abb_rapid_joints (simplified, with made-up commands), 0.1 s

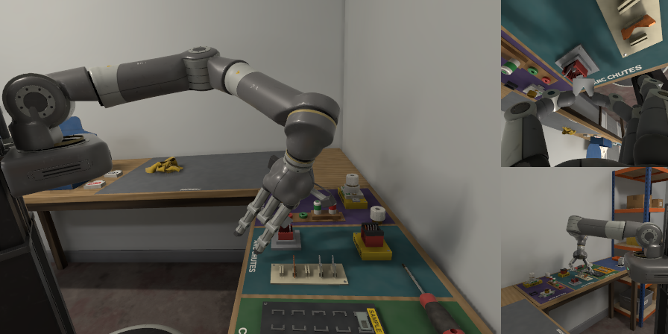R joints 10 81 -70 87 -57 -122 -61, 461 -352 90, 6 46 -89, -98 -13 -13, 27, tips 0 -28 158, 30 100 174, 0 22 160, -30 106 171. Torso joints 824. Base. Camera 71 -812 414, 54 78 -30, 80 -59 -8
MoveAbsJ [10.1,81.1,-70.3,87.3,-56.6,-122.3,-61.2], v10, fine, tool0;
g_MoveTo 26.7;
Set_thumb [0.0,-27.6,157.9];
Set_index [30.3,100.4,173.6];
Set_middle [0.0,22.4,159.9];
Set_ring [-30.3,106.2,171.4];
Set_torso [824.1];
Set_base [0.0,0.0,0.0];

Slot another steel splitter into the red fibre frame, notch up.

MoveAbsJ [11.4,79.0,-66.9,87.3,-56.9,-121.5,-52.7], v150, fine, tool0;
g_MoveTo 12.0;
Set_thumb [0.0,-24.0,156.6];
Set_index [30.3,100.8,173.5];
Set_middle [0.0,18.0,158.0];
Set_ring [-30.3,111.3,168.3];
Set_base [0.1,0.0,0.0];
